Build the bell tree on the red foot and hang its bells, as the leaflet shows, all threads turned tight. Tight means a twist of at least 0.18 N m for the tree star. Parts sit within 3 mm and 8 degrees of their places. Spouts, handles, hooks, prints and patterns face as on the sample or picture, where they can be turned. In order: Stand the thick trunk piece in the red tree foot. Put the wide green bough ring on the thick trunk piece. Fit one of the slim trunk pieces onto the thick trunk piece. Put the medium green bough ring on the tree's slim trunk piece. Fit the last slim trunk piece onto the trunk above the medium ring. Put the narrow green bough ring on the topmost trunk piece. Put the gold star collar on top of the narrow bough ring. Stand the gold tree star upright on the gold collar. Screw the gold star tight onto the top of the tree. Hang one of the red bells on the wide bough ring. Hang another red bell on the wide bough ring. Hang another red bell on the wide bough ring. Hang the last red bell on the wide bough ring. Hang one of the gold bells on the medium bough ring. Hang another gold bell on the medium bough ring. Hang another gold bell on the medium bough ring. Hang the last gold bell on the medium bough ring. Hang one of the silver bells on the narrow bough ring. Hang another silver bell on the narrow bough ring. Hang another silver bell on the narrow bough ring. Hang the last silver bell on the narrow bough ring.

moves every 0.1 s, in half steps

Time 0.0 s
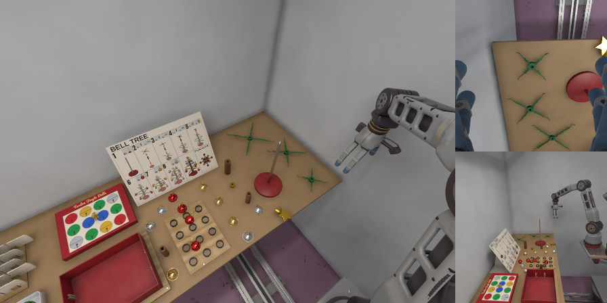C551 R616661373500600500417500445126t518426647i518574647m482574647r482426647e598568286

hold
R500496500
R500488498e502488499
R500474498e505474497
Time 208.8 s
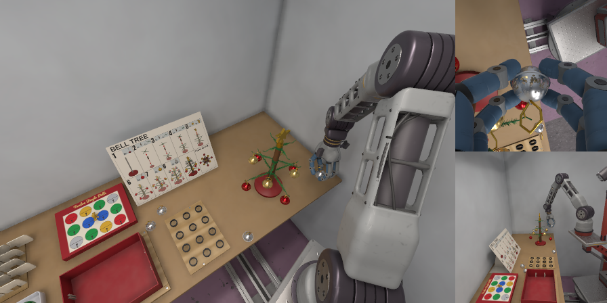C551 R592686375496597475535478409017t519483646i518516646m482517645r482481646e580550336

R456454570517560523500
R440448566522558527500
R434442565523556530500
R438446558521548529500
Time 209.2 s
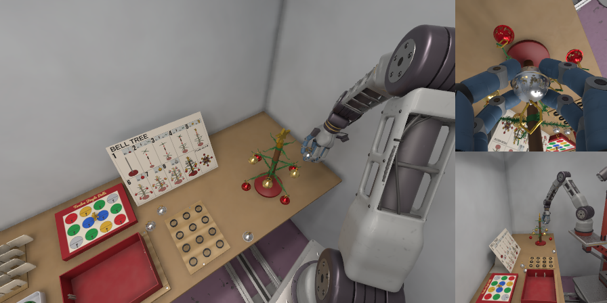C551 R580677388474596493501493400017t519483646i518516646m482517645r482481646e580546331

R446452546516536525500
R453466525511524517500
R460480508506514510500t500503499i500492498m500493498r500510497
R475492500504506505500i500494498m500494498r500509497
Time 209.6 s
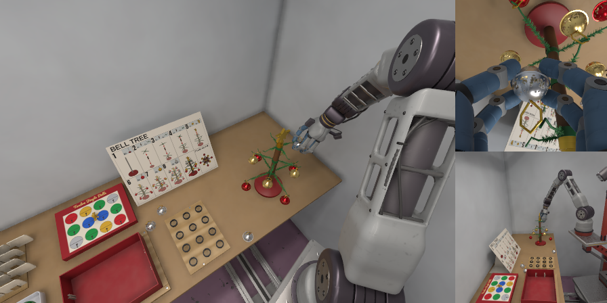C551 R569669395462592508481500402018t519482646i518516646m482518646r482481646e578542327

Rt499502499m500495498r500508497
hold
hold
hold
R488502496499498502500
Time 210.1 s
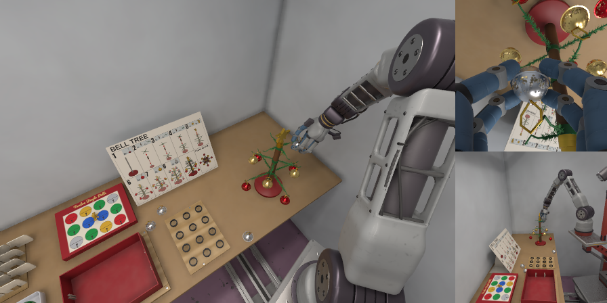C551 R569669394461592509481501402018t518482646i518516646m482518645r482481646e578542326

R475506491498496504500
R471512491
R477518492
R483520493
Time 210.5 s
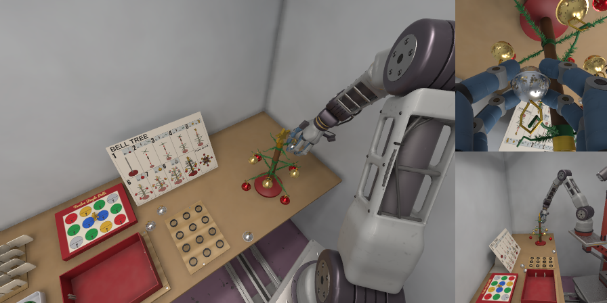C551 R564671393460591507482500402018t518482646i518516646m482518645r482481646e576542327

R488518493t500502499i500496498m500496498r500506498
R493510496t500501500i500499500m500499500r500502500
Rt500499500i500501500m500501500r500499500
hold
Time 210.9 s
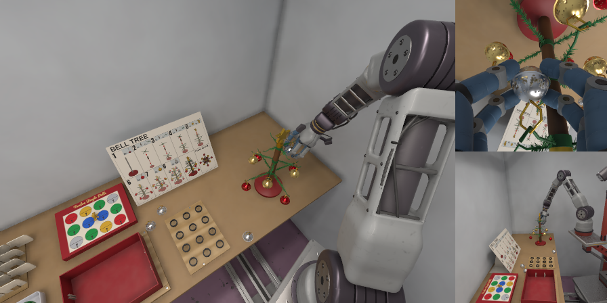C551 R562674392460591507482500402020t518481646i518517646m482519646r482480646e575543328

Rt500499500i500501500m500501500r500499500
Rt500499500i500501500m500501500r500499500
Rt500497500i500503500m500503500r500497500
Rt500496500m500503500
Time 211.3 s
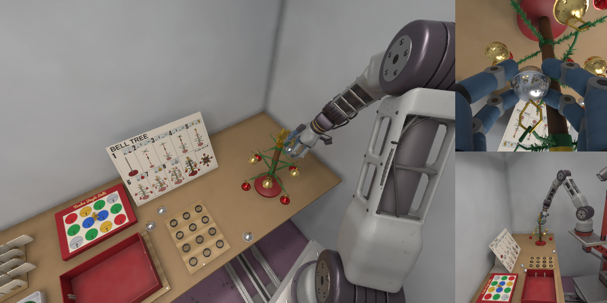C551 R562674392460591507482500402023t518479646i518519646m482520646r482478646e575543328

Rt500498500m500502500
Rt500499500i500504500
Rm500502500r500499500
Rt500499501m500502501
